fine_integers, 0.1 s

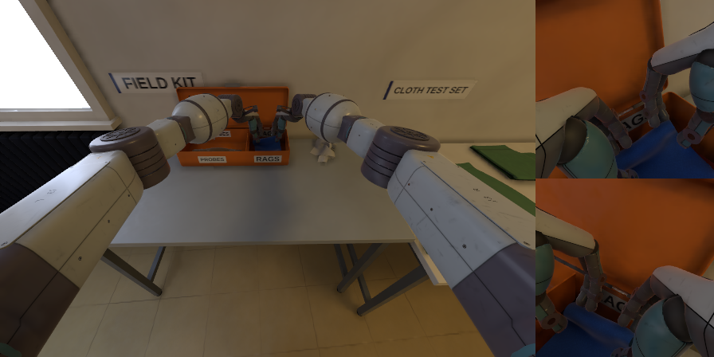R 1041 -42 909, -4 29 -96, 98 18 1, 31, tips 21 32 153, 30 84 155, 5 84 155. L 1035 47 908, -6 -30 -95, -99 16 1, 31, tips 21 -33 153, 30 -84 155, 6 -84 154. Base. Head 0 45. Camera 196 0 1447, 71 0 -71, 0 -100 0
104109,-4169,90922,-18626,-22292,-2867,3147,2089,3226,15344,2978,8417,15463,540,8409,15454,103535,4723,90778,18685,-22033,2825,3097,2077,-3260,15281,2997,-8397,15466,600,-8397,15443,0,0,0,12,7864

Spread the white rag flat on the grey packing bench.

104275,-4164,91576,-18618,-22295,-2956,3178,2099,3194,15347,2975,8442,15461,544,8417,15450,103655,4723,91365,18647,-22097,2857,3198,2090,-3250,15285,2993,-8405,15464,603,-8406,15440,1,21,0,15,7858
